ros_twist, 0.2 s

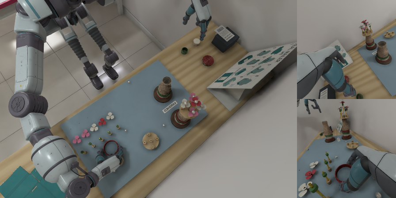R 864 -299 31, -53 30 -79, 49 87 0, 50, tips 21 9 154, 22 104 155, 8 54 90. L 679 361 293, 0 0 -100, -100 0 0, 68, tips 22 2 154, 21 -118 155, 9 -54 92. Base. Camera 1005 -210 949, -25 24 -94, 62 79 4

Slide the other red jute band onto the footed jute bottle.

right_twist: {linear: {x: 0.002, y: 0.008, z: 0.091}, angular: {x: 0.00, y: 0.00, z: -0.02}}
right_gripper: {position: 0.035}
right_thumb: {thumb_x: 0.000, thumb_y: 0.016, thumb_z: 0.000}
right_index: {index_x: -0.002, index_y: -0.013, index_z: 0.000}
right_middle: {middle_x: 0.000, middle_y: 0.003, middle_z: -0.012}
left_twist: {linear: {x: 0.000, y: 0.000, z: 0.000}, angular: {x: 0.00, y: 0.00, z: 0.00}}
left_gripper: {position: 0.068}
left_thumb: {thumb_x: 0.000, thumb_y: 0.000, thumb_z: 0.000}
left_index: {index_x: 0.000, index_y: 0.000, index_z: 0.000}
left_middle: {middle_x: 0.000, middle_y: 0.000, middle_z: 0.000}
cmd_vel: {linear: {x: 0.000, y: 0.000}, angular: {z: 0.00}}
